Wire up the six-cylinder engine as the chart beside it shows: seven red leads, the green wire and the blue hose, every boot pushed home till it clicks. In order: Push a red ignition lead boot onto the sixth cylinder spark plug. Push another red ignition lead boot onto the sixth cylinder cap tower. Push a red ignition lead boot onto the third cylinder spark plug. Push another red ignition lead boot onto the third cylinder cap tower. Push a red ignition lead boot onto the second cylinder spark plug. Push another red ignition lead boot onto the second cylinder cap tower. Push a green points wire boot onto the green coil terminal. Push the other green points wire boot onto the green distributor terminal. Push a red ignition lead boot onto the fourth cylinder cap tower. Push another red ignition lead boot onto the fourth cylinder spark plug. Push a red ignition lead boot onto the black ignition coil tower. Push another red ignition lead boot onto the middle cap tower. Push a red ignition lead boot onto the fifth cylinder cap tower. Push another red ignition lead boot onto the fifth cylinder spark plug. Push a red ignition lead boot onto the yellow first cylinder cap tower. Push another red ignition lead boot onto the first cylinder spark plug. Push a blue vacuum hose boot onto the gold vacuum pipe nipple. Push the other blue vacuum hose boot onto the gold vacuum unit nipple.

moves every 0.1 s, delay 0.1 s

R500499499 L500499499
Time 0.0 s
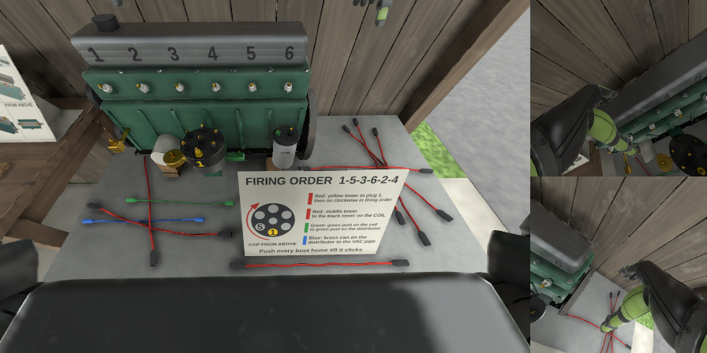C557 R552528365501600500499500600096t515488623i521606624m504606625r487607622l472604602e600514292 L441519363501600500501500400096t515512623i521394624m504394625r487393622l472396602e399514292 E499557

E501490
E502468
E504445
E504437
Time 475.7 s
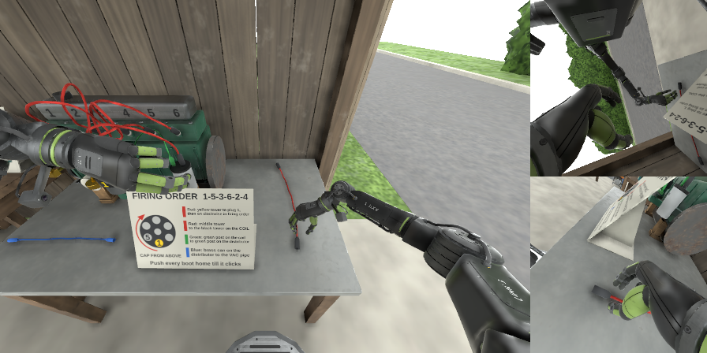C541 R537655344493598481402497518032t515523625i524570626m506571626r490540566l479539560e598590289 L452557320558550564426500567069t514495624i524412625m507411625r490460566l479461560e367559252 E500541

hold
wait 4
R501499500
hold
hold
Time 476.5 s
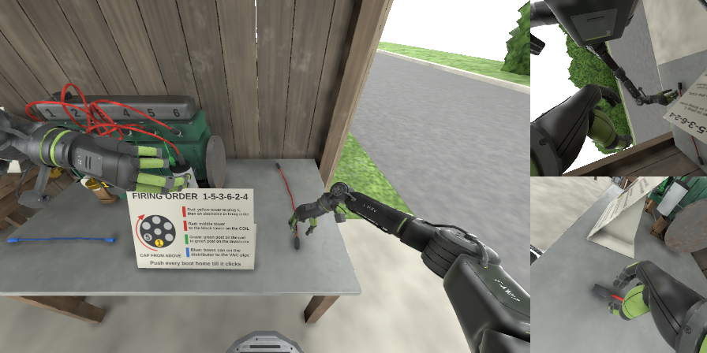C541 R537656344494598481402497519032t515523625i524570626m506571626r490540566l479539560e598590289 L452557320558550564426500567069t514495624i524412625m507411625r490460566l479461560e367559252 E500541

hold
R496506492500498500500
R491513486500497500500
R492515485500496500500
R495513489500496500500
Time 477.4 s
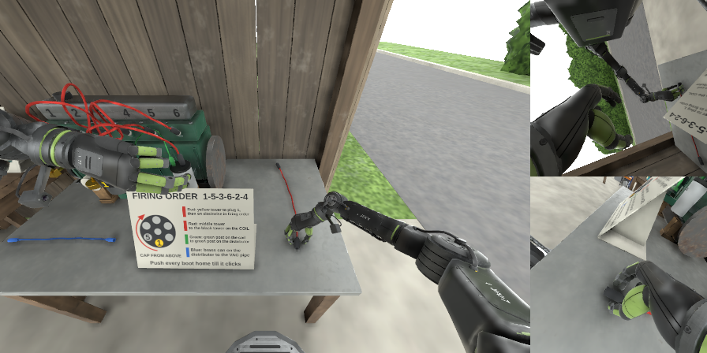C541 R533664338495598480401497512032t515523625i524570626m506571626r490540566l479539560e596594288 L452557320558550564426500567069t514495624i524412625m507411625r490460566l479461560e367559252 E500541

hold
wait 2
R500500499
R500501499
R501502499
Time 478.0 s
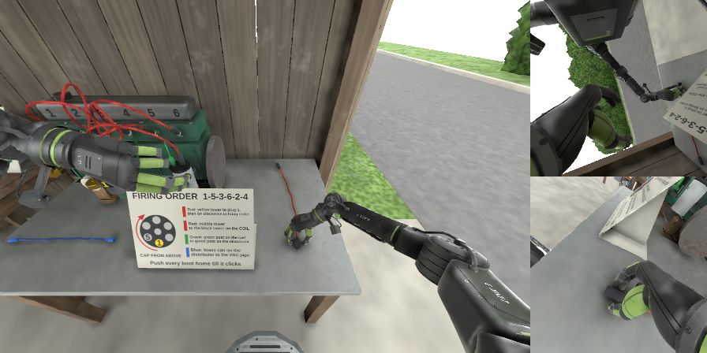C541 R533665338495598480401497512032t515523625i524570626m506571626r490540566l479539560e595594287 L452557320558550564426500567069t514495624i524412625m507411625r490460566l479461560e367559253 E500541

R501502499
R501503499
R501499499
hold
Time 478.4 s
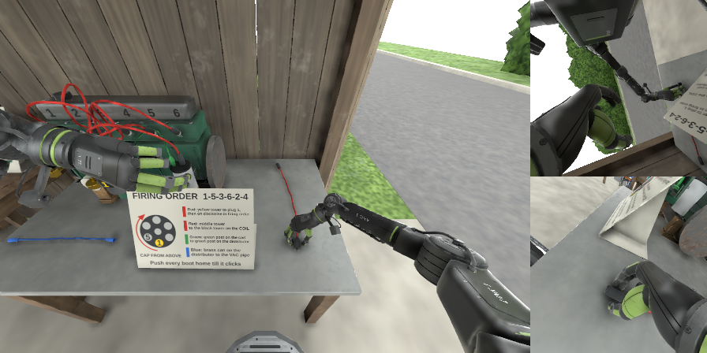C541 R533666338495598480401497512032t515523625i524570626m506570625r490540566l479539560e595595288 L452557320558550564426500567069t514495624i524412625m507411625r490460566l479461560e367559253 E500541

hold
hold
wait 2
Rt500506500i500494500m500494500
hold
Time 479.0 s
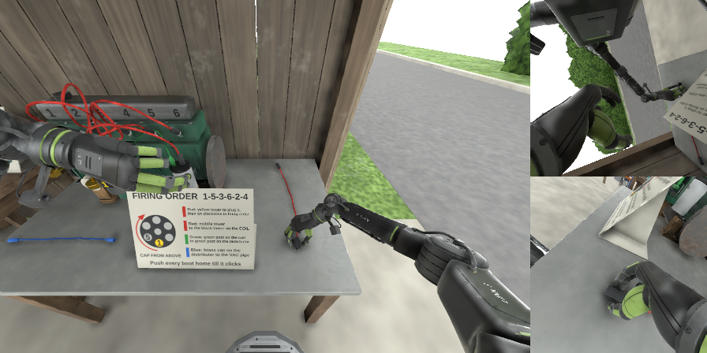C541 R534666338495598480401497512032t515523625i524570626m506571626r490540566l479539560e595594287 L452557320558550564426500567069t514495624i524412625m507411625r490460566l479461560e367559253 E500541

Rt500506500i500493500m500494500
Rt500505500i500493500m500494500
Rt500505500i500493500m500494500
Rt500501500i500497500m500494500
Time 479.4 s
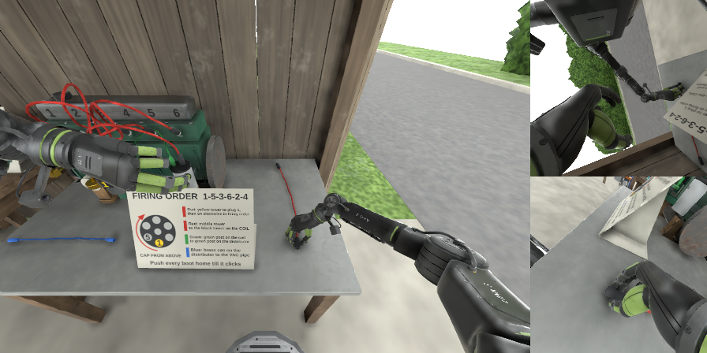C541 R534666338495598480401497512018t515530625i524562626m506564626r490540566l479539560e595594287 L452557320558550564426500567069t514495624i524412625m507411625r490460566l479461560e367559253 E500541

Rt500506498i499496498m500498498l500500499
Rt501513496i499494497m500496497r500500498l500500498
Rt502521493i498491496m499493496r500500497l501500497
Rt502520493i498490497m499492497r500500497
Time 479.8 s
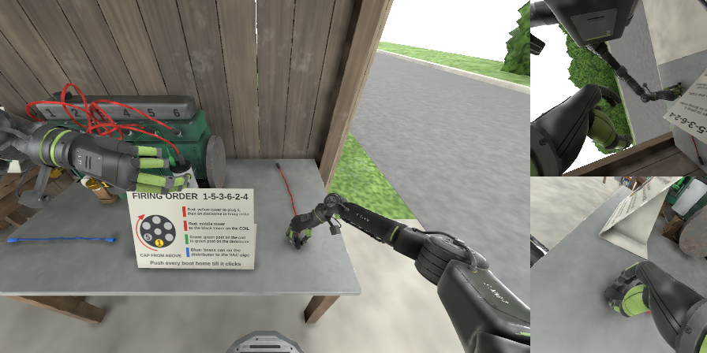C541 R534666338495598480401497512016t515530625i524560626m507562625r490540565l478539559e595594287 L452557320558550564426500567069t514495624i524412625m507411625r490460566l479461560e367559253 E500541

Rr500500497l501501497
Rr500500497
R500500500t502518494m500491496r500500497l500500498
Ri499489496r500500497l500500498
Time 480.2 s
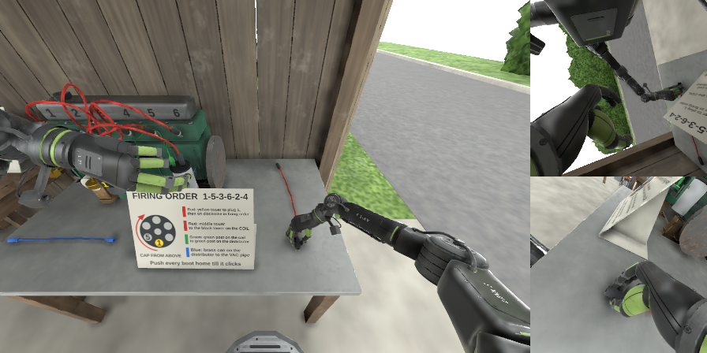C541 R534666338495598480401497512014t515532624i523561626m506562625r490540561l479540556e595594287 L452557320558550564426500567069t514495624i524412625m507411625r490460566l479461560e367559253 E500541

hold
Rr500501497l500501498
hold
hold
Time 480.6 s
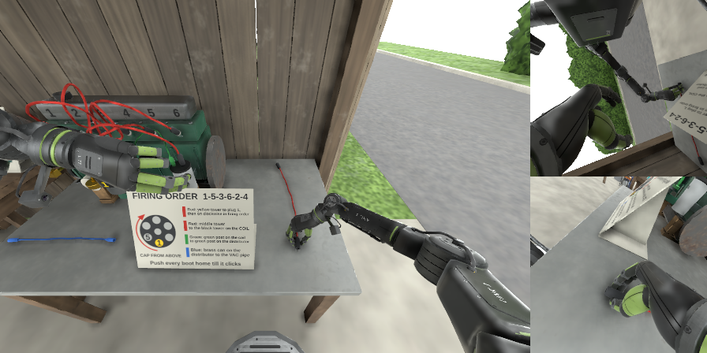C541 R534666338495598480401497512014t515532624i525560626m507561625r490541558l478540553e595595288 L452557320558550564426500567069t514495624i524412625m507411625r490460566l479461560e367559253 E500541

R503486498497500504500t502521493i497489496r500501499l500501498 L504503499t501486500i500512500m500512500
R506471498494500509500m499491496 L509508499
R510458496492501513500r499501499l500501499 L518517499498500498500t500488500i500512500m500512500
R514452493491503515500r499502499 L526526500496499496500t500499500i500501500m500501500
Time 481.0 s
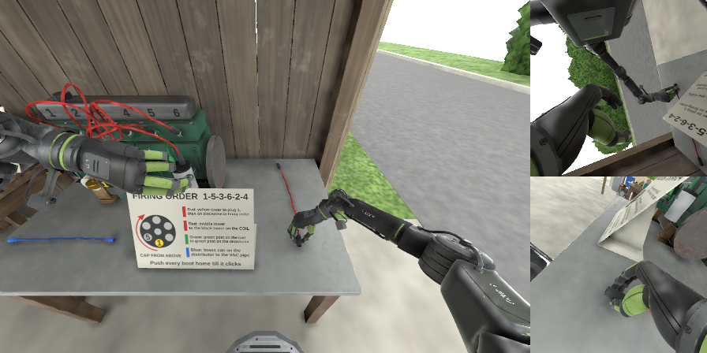C541 R535658338486596475401489513014t515532624i523560626m506562625r490542556l478541551e597593287 L455560320558550564426500567046t515483624i524422625m507422625r490460566l479461560e368559253 E500541

R517450490491504516500 L533533501495499496500t500493499i500504499m500504499r500500498l500499499
R518450488492505517500 L537536502495500496500t500498500i500504500m500505500r500499500l500499500
R519451486493505517500 L537538503495500497500t500497500m500505500r500500501
R519450485493506517500 L537539503496500498500t500496500m500502500r500500501
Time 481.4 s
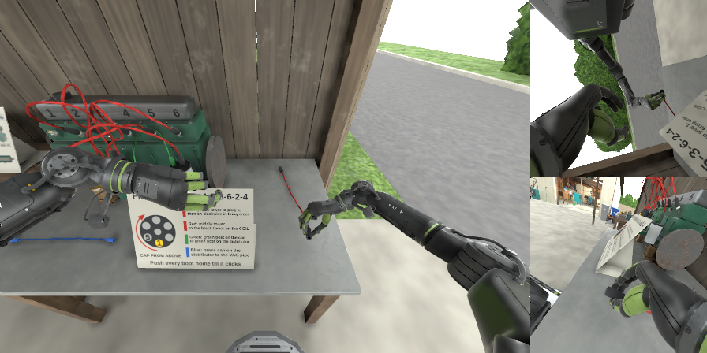C541 R540636333463586466408468522014t515532624i523560626m506562625r490543556l478542551e606589281 L469575321561551560426510566036t515479624i524427625m507427625r490459566l479461559e370566259 E500541

R518450484494506517500 L538538503497500499500t501487498i499506499m499505498r500500497l500500498
R518450483495506517500 L538538503497500500500t500499500i500502500m500502500r500500499l500501500
R517450483495506518500 L536538504497500500500t500504501i500499500m500499501r500500501
R517450483496507518500 L536538504498500501500l500500501
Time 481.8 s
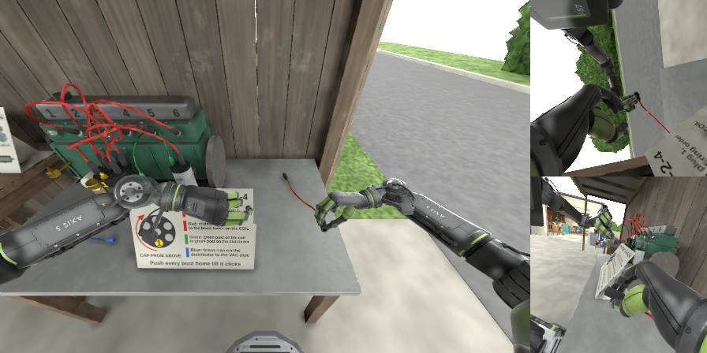C541 R547614326440571465420449532014t515532624i523560626m506562625r490543556l478542551e617585270 L485593323562554557426514566027t515473623i523431625m506431625r490460565l479461559e377576270 E500541

R516450482496507517500 L535537505499501502500r500500501
R516450482497507517500 L534536506499501502500
R515450482498507518500 L533535506499501503500
R514450482498507519500 L533534506500501504500
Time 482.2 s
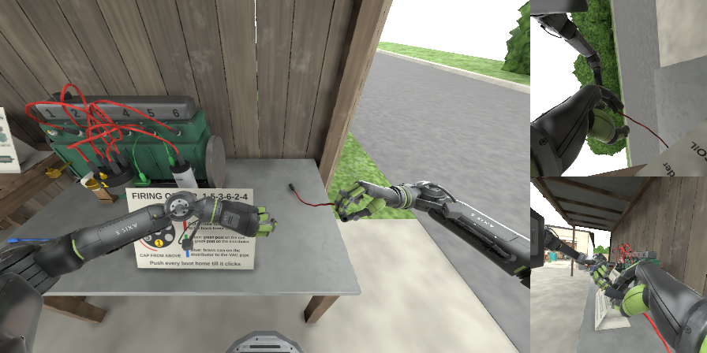C541 R553592319420552470440432542014t515532624i523560626m506561625r490543556l478542551e625579257 L501610325561557555427514566034t515478624i523429625m506429626r490460566l478461560e388586280 E500541

R513452482498507519500 L531532507501501504500
R513453482499507518500 L529532506501501505500
R512455483499507518500 L527529506501500505500
R510456483500506519500 L526527507501500505500
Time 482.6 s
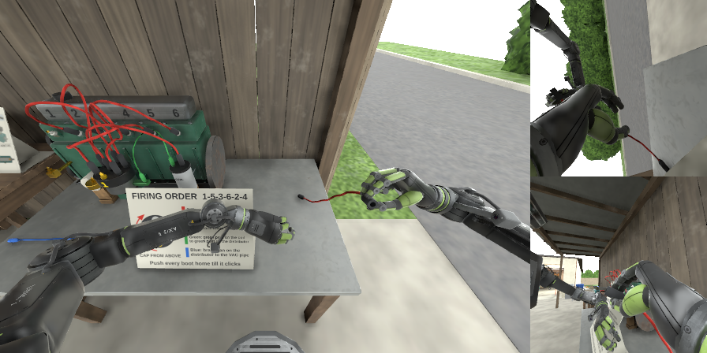C541 R558571312407528478465420548014t515532624i523560626m506561625r490543556l478542551e630570245 L514624328558560555427509568034t515478624i523429625m506429626r490460566l478461560e401593289 E500541

R509460485500506519500 L522525508502501506500
R508464487500506517500 L519522508502501506500
R506469490501505513500 L516519508501501504500
R505474495501503509500 L512516508501501502500
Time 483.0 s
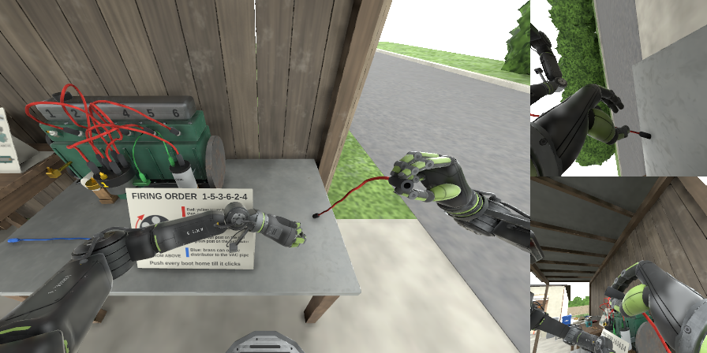C541 R562553307401503487491414550014t515532624i523560626m506561625r490543556l478542551e633556237 L524635332554564555427501569034t515478624i523429625m506429626r490460566l478461560e413596294 E500541

R504484510500501505500 L506509505
R504493524
R505499529
R504499527 L499499499
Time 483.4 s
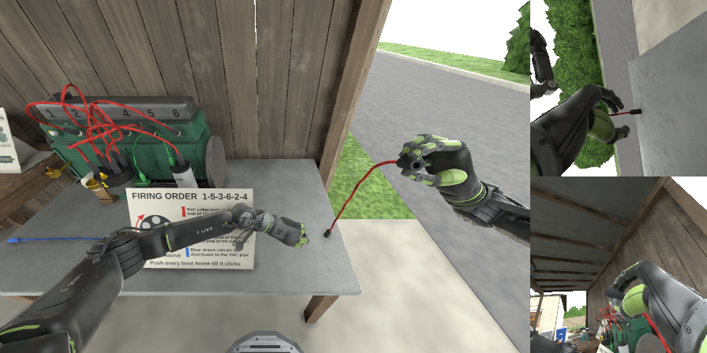C541 R564548313401497489497413550014t515532624i523560626m506561625r490543556l478542551e632559238 L526639334553564555428500569034t515478624i523429625m506429626r490460566l478461560e418598295 E500541

R502499522
R501498517
R501499509
R500499502
